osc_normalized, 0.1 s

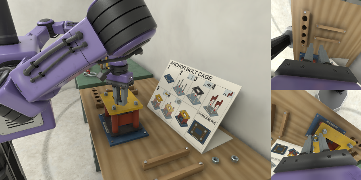R 377 -96 194, 0 0 -100, -58 82 0, 23. L 459 306 212, 0 0 -100, 100 -9 0, 20. Base. Camera 145 -677 538, 41 80 -43, 89 -46 -1

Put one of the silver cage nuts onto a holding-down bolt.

[-0.022, 0.021, -0.027, -0.001, 0.002, 0.034, 0.99, 0.000, 0.000, 0.000, 0.000, 0.000, 0.000, 0.57, 0.000, 0.000, 0.000]
